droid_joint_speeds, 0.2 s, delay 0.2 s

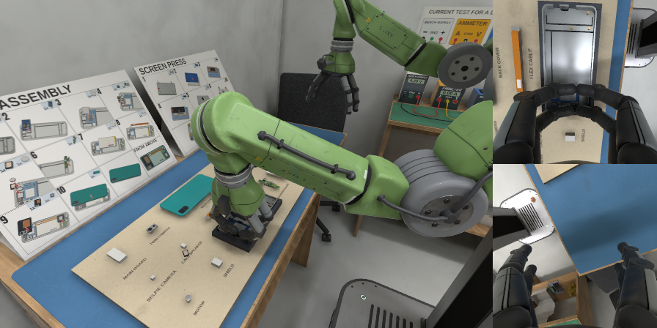R joints 1 -38 89 68 107 164 127, 418 -199 982, 0 2 -100, 93 -37 0, 126, tips 18 -74 147, 18 74 147, -18 74 147, -18 -74 147. L joints 21 7 9 96 125 157 97, 455 289 851, 0 -20 -98, -100 -1 0, 0, tips 18 8 130, 18 -6 130, -18 -9 131, -18 10 131. Torso joints 747. Base. Camera 265 616 1239, 42 -74 -53, -87 -49 0

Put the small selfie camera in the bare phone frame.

[0.00, 0.00, 0.00, 0.00, 0.00, 0.00, 0.00, 0.00, 0.000, 0.000, 0.000, 0.000, 0.000, 0.000, 0.000, 0.000, 0.000, 0.000, 0.000, 0.000, 0.00, 0.00, 0.00, 0.00, 0.00, 0.00, 0.00, 0.97, 0.000, 0.022, 0.006, 0.000, -0.035, 0.009, 0.000, -0.030, 0.009, 0.000, 0.028, 0.009, 0.000, 0.000, 0.000, 0.00]
